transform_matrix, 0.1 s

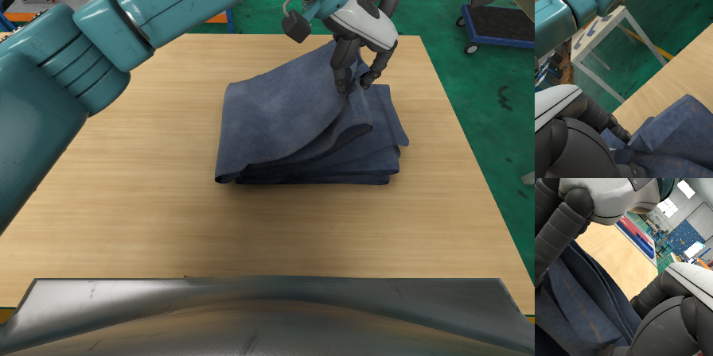R 571 -143 198, 0 29 -96, -2 96 29, 8, tips 17 24 124, 21 47 125, 7 46 125. L 464 -145 193, 0 -8 -100, -1 100 -8, 10, tips 14 -30 124, 20 -55 126, 3 -55 126. Base. Head 0 63. Camera 152 0 470, 45 0 -89, 0 -100 0
right matrix: -1.000 -0.018 0.000 0.571 -0.017 0.957 0.289 -0.143 -0.005 0.289 -0.957 0.198; gripper: 0.008; thumb: 0.017 0.024 0.124; index: 0.021 0.047 0.125; middle: 0.007 0.046 0.125
left matrix: -1.000 -0.013 -0.003 0.464 -0.013 0.997 -0.080 -0.145 0.004 -0.080 -0.997 0.193; gripper: 0.010; thumb: 0.014 -0.030 0.124; index: 0.020 -0.055 0.126; middle: 0.003 -0.055 0.126
base: 0.000 0.000 0.000
head: 0.000 1.108

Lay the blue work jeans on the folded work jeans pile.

right matrix: -1.000 -0.018 -0.001 0.570 -0.018 0.959 0.284 -0.161 -0.004 0.284 -0.959 0.176; gripper: 0.000; thumb: 0.018 0.054 0.115; index: 0.019 0.029 0.115; middle: 0.005 0.038 0.120
left matrix: -1.000 -0.018 0.002 0.464 -0.019 0.997 -0.079 -0.163 -0.001 -0.079 -0.997 0.172; gripper: 0.000; thumb: 0.019 -0.062 0.112; index: 0.019 -0.034 0.116; middle: 0.005 -0.044 0.120
